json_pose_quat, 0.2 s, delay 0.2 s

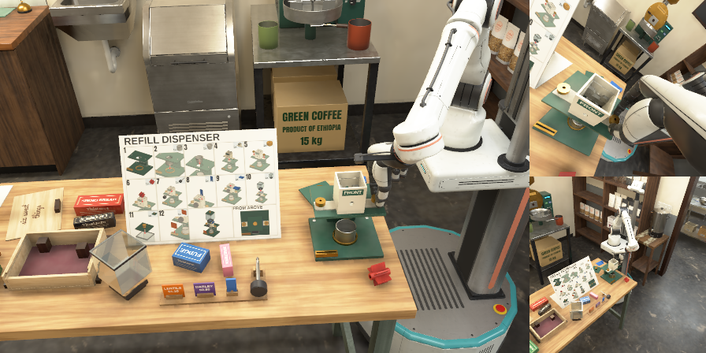R 398 345 154, 0 0 -100, 0 -100 0, 9, tips 20 44 177, 22 87 178, 9 63 99, -14 58 89, -31 58 79. Base. Camera 705 1273 940, -2 -80 -61, -100 5 -3
{"arm": {"position": [0.398, 0.345, 0.154], "rotation": [0.001, 1.000, 0.002, 0.002], "gripper": 0.009, "thumb": [0.020, 0.044, 0.177], "index": [0.022, 0.087, 0.178], "middle": [0.009, 0.063, 0.099], "ring": [-0.014, 0.058, 0.089], "little": [-0.031, 0.058, 0.079]}, "base": [0.000, 0.000, 0.000]}

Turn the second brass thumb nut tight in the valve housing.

{"arm": {"position": [0.398, 0.345, 0.155], "rotation": [0.000, 1.000, 0.001, 0.003], "gripper": 0.012, "thumb": [0.009, 0.044, 0.177], "index": [0.033, 0.089, 0.178], "middle": [0.009, 0.062, 0.099], "little": [-0.030, 0.058, 0.079]}}
